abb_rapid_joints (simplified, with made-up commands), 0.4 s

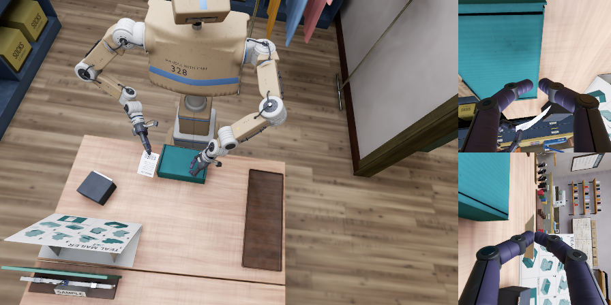R joints 9 51 -78 116 45 -10 39, 379 -178 149, 87 46 -20, 26 -5 97, 0, tips 0 -7 145, 0 5 146. L joints 93 13 -120 86 -33 7 -16, 437 27 141, 10 -46 -88, 99 0 11, 6, tips 0 13 145, 0 -10 145. Torso joints 639. Base. Camera 887 84 1303, -43 9 -90, -6 99 13
T_ROB_R: MoveAbsJ [8.9,50.6,-78.2,115.8,45.1,-10.2,38.7], v10, fine, tool0;
T_ROB_R: g_MoveTo 0.0;
T_ROB_R: Set_thumb [0.0,-7.2,145.0];
T_ROB_R: Set_index [0.0,4.9,145.7];
T_ROB_L: MoveAbsJ [93.3,13.1,-120.0,85.7,-32.7,6.8,-15.7], v10, fine, tool0;
T_ROB_L: g_MoveTo 6.0;
T_ROB_L: Set_thumb [0.0,13.0,145.0];
T_ROB_L: Set_index [0.0,-9.6,144.7];
Set_torso [639.4];
Set_base [0.0,0.0,0.0];

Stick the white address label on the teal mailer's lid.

T_ROB_R: MoveAbsJ [8.8,38.6,-83.2,115.2,45.8,-13.1,27.6], v300, fine, tool0;
T_ROB_R: Set_thumb [0.0,0.4,141.8];
T_ROB_R: Set_index [0.0,-7.1,140.0];
T_ROB_L: MoveAbsJ [93.2,13.0,-120.0,85.6,-32.6,6.8,-15.7], v10, fine, tool0;
T_ROB_L: g_MoveTo 15.9;
T_ROB_L: Set_thumb [0.0,16.6,146.2];
T_ROB_L: Set_index [0.0,-15.8,146.7];
